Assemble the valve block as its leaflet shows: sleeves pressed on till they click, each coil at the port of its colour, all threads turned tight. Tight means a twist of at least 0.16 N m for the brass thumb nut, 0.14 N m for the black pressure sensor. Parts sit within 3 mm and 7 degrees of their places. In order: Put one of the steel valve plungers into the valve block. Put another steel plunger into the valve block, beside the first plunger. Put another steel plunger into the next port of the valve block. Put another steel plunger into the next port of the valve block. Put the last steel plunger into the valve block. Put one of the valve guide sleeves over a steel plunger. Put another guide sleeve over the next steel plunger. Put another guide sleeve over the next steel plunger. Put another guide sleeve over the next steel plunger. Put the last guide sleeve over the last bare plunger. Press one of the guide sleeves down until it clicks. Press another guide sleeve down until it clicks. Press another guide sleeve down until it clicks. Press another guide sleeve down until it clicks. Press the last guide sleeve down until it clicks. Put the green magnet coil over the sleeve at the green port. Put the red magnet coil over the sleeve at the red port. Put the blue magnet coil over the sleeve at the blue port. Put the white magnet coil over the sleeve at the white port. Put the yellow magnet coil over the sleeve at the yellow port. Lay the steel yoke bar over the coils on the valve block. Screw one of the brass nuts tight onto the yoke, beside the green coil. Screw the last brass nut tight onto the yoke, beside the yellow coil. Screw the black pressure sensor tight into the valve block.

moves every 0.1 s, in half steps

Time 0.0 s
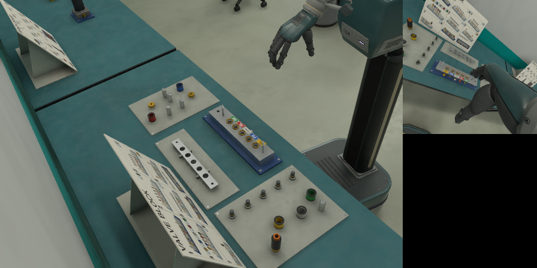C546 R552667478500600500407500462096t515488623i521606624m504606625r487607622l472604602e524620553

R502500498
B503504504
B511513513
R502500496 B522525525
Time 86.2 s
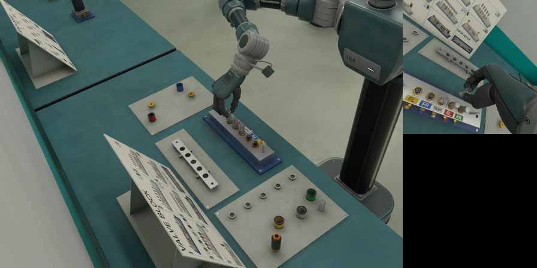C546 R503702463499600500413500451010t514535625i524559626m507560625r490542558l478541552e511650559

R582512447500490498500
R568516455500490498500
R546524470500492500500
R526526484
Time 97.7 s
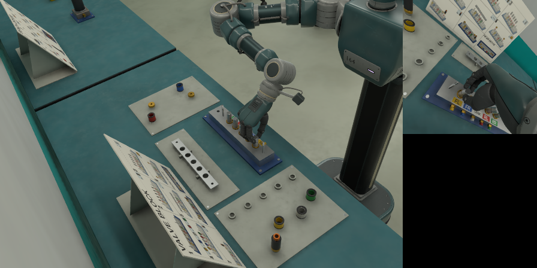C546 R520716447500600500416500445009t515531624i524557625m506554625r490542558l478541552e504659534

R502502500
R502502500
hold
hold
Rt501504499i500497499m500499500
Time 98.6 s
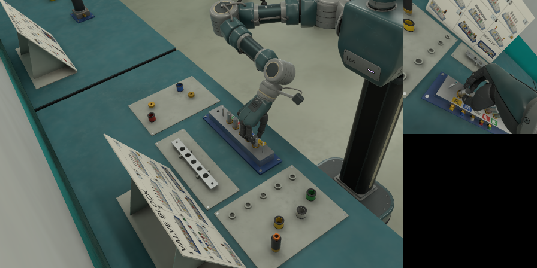C546 R519716447500600501416500445012t515529624i524559625m506555625r490542558l478541552e504659535

R506484498t500497500i500503500m500504500
R504474498t500494500i500508500m500512500r500500502l500499502
R504470500t500496500i500508500l501498503
R502470500t500499500r500499506l501499505
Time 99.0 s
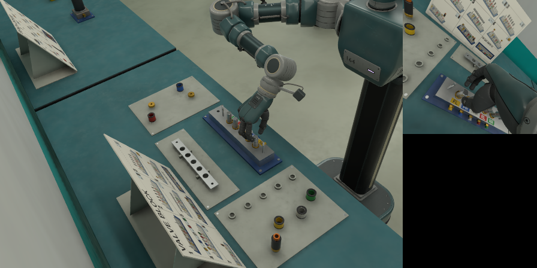C546 R520712447500600500416500445026t515524624i524566626m506565625r490542559l478540554e504657534

R502476500
R502486498r500499505l500500503
R504494498r500500502l500500502
Rr500500502
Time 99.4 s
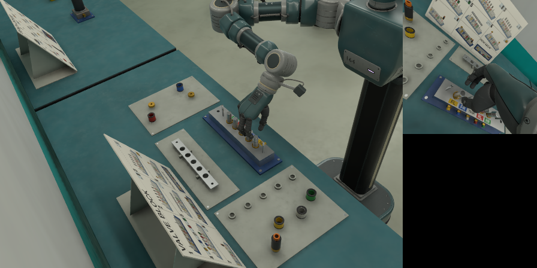C546 R520708447500600501416500445028t515525624i524568626m506568625r490540565l479539559e504655534

R502498500
hold
hold
R498498506t500503500i500496500m500498500
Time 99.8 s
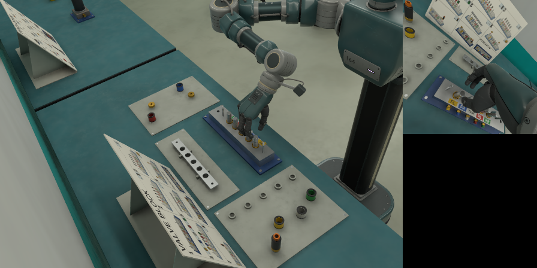C546 R520708447500600501416500445028t515525624i524568626m506568625r490541566l479539559e504655534

R494500514t500505500i500494500m500495500
R486500526i500494500
R480500536t500504500i500494500m500495500
R474500546t500504500i500494500m500495500
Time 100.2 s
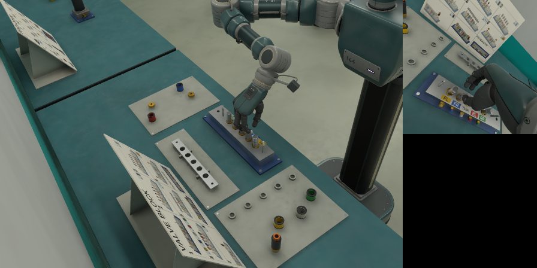C546 R516708453500600500416500445015t515531624i524560626m506562625r490541566l479539559e505655542

R470500552t500504500i500493499m500495500
R463500558t500504500i500493499m500495500
R463502560t500504500i500494500m500495500
R465502558t500504500m500495500
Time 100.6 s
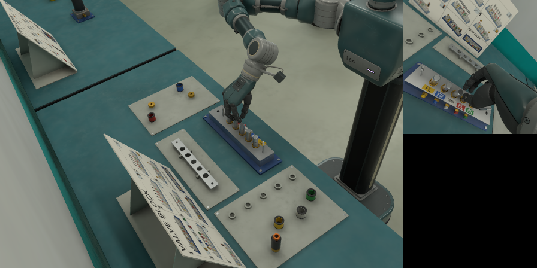C546 R508709465500600500416500445003t515536624i524552626m506555625r490541566l479539559e510655558

R468502556t500504500m500495500e537492572
R470504550t500504500m500496500
R474506542t500505500
R482506530t500505500
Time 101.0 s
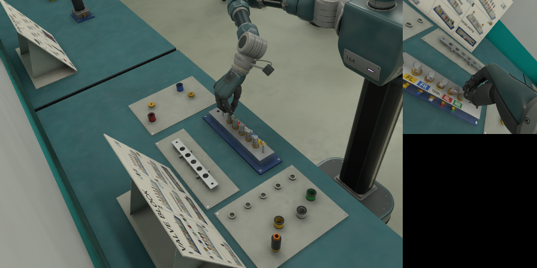C546 R502710475500600500416500445000t515540625i524551626m506551626r490541566l479539559e517654570

R490506518t500504499i499497499m500497499r500500499
R496510508t500507497i499496498m500496498r500500497l500500497
R500514502t500503499i499497499m500498499l501500497
R502518500t500503499m500498499r500500497
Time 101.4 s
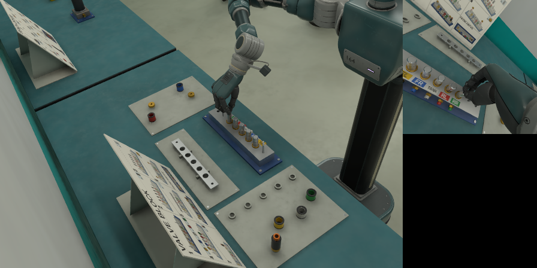C546 R500712476500600500416500445000t515541624i524550625m506550625r490541563l479539557e519655573

R504520500i499497499m500497499r500500497l500501498
R504528500t501507498i499495499m500497499
R502534500t501508497r500500497l500501498
R502532500l500501498
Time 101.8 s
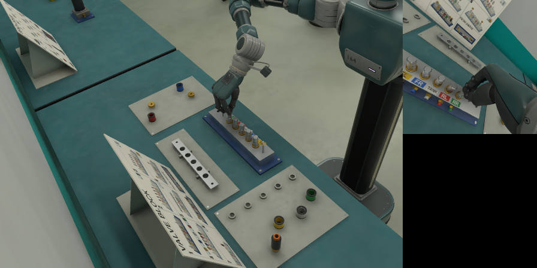C546 R500713476499600500416499445000t514539625i524548625m506548624r490541560l478540554e519655573

Rr500501498l500501498
R504518502
R504506502
R504494500r500501498
